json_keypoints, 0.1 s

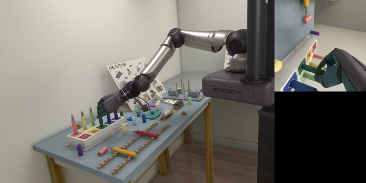R 475 462 100, 78 33 -53, -38 92 0, 4, tips 15 33 124, 16 59 125, 7 45 63, -10 43 56, -22 42 51. Base. Camera -356 853 420, 78 -58 -25, -61 -78 -11
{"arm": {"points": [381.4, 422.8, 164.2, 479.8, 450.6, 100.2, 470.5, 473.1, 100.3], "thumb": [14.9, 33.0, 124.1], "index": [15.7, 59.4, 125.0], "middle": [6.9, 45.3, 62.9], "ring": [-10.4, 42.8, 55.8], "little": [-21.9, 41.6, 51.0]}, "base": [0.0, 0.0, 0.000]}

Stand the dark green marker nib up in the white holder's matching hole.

{"arm": {"points": [381.6, 422.4, 156.6, 479.1, 452.2, 92.6, 471.5, 470.7, 92.6], "thumb": [16.1, 43.6, 121.0], "index": [17.2, 49.0, 121.3], "middle": [6.9, 45.3, 62.8], "ring": [-10.6, 43.2, 55.5], "little": [-21.4, 41.5, 51.0]}}
